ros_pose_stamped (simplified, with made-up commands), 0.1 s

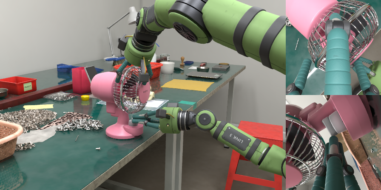R 640 -180 66, 98 15 -9, -8 -6 -100, 2. L 652 -168 214, 51 -44 -74, -43 -88 22, 85. Camera 176 671 393, 44 -86 -24, -89 -46 1
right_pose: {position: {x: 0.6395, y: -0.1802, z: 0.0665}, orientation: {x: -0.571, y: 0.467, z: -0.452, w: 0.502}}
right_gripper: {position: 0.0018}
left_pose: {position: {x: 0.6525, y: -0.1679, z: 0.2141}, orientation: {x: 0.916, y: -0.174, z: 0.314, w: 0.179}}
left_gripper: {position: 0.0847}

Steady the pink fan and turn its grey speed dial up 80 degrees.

right_pose: {position: {x: 0.6451, y: -0.1782, z: 0.0645}, orientation: {x: -0.571, y: 0.468, z: -0.450, w: 0.502}}
right_gripper: {position: 0.0005}
left_pose: {position: {x: 0.6527, y: -0.1724, z: 0.2062}, orientation: {x: 0.917, y: -0.174, z: 0.312, w: 0.179}}
left_gripper: {position: 0.0831}
